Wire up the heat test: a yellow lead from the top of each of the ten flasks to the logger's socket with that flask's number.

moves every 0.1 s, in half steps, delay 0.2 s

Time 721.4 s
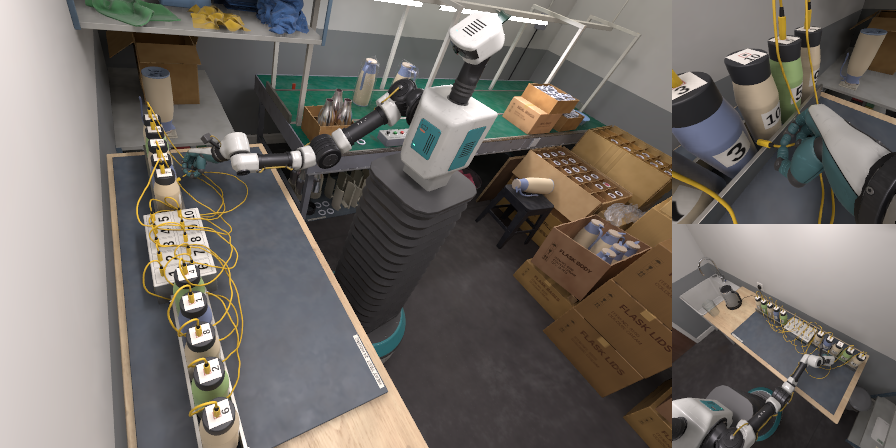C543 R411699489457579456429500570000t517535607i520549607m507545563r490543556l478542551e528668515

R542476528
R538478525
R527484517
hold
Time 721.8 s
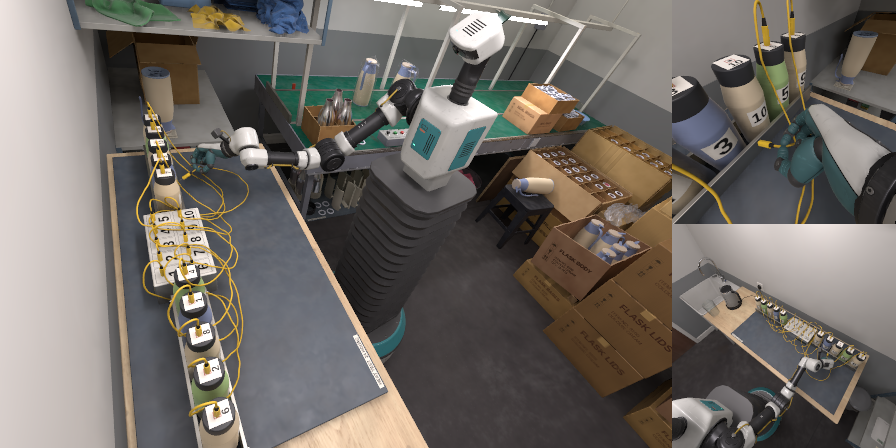C543 R418696494457579456429500570000t517535607i520549607m507545563r490543556l478542551e533674522

R504496501
hold
hold
hold
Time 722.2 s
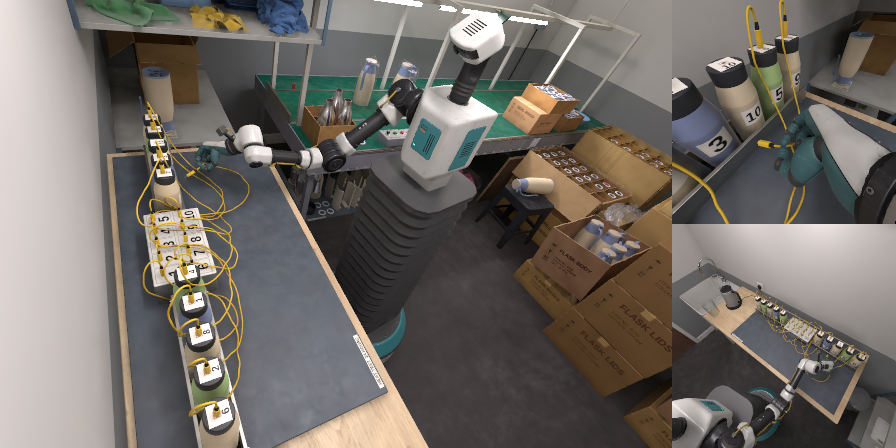C543 R421695496457579456429500570000t517535607i520549607m507545563r490543556l478542551e535677524

R517496509502494500500
R527498517502486500500
R533498522504472499500
R533496522506460499500
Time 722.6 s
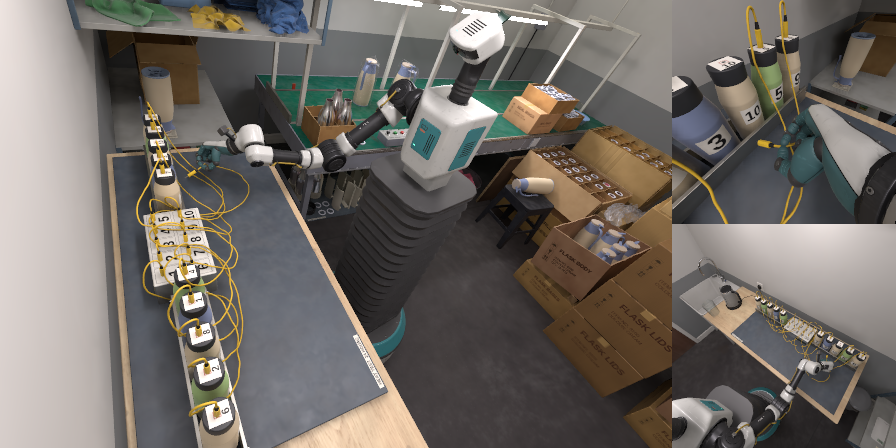C543 R422695496458579456428500569000t517535607i520549607m507545563r490543556l478542551e535677526

R533498522506452499500
R535500522506448499500
R537500521506446499500
R537500521508446499500
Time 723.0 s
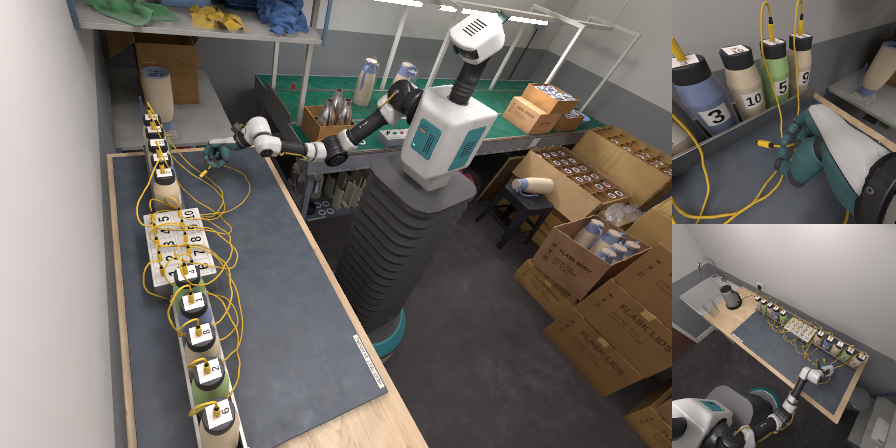C543 R430695502473581449410498544000t517535607i520549607m507545563r490543556l478542551e538680539

R537506519509444497500
R534512516507446497500
R530520513506446499500
R525526510506448499500
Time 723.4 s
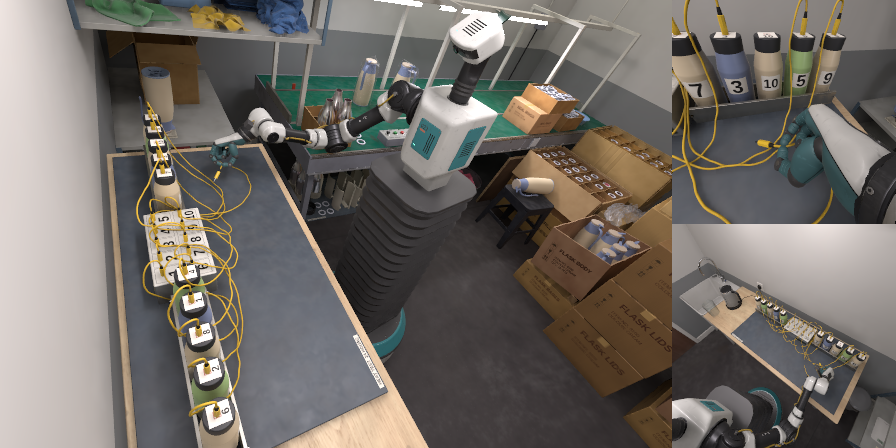C543 R438697506495585447400498507000t517535607i520549607m507545563r490543556l478542551e539677557

R519528507507452497500
R515526507504458499500
R511526508504470499500
R508528510502484500500
